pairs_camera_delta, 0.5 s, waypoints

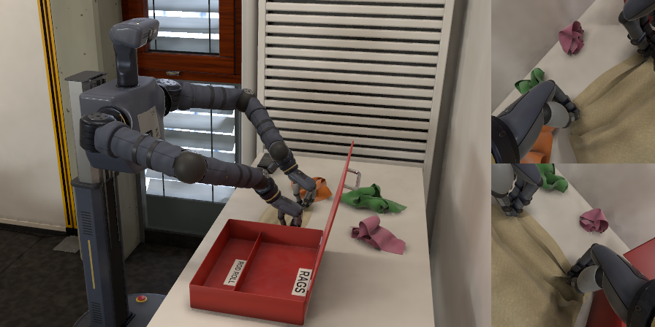R 149 222 1927, 2 93 38, 100 0 -5, 0, tips 13 36 125, 17 49 125, 4 46 125, -12 47 122, -28 49 110. L 210 157 2089, 2 93 36, -90 -15 41, 0, tips 13 -39 125, 18 -46 124, 4 -45 124, -13 -48 122, -27 -49 109. Base. Camera 1747, 0 -93 -38

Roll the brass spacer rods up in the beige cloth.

R: position x=-1 y=-9 z=-4 rotation rx=+0.1 ry=+0.3 rz=-0.5 grip=+1 thumb thumb_x=+4 thumb_y=+23 thumb_z=-9 index index_x=+3 index_y=-14 index_z=-6 middle middle_x=+1 middle_y=-5 middle_z=-3 ring ring_x=+0 ring_y=+0 ring_z=+0 little little_x=+0 little_y=+1 little_z=+0 | L: position x=-1 y=-10 z=-3 rotation rx=-0.3 ry=+0.2 rz=-0.6 thumb thumb_x=+4 thumb_y=-23 thumb_z=-10 index index_x=+2 index_y=+10 index_z=-5 middle middle_x=+0 middle_y=+3 middle_z=-2 ring ring_x=+0 ring_y=+0 ring_z=+0 little little_x=-1 little_y=+0 little_z=+0 | base forward=+0 left=+0 turn_left=+0.0
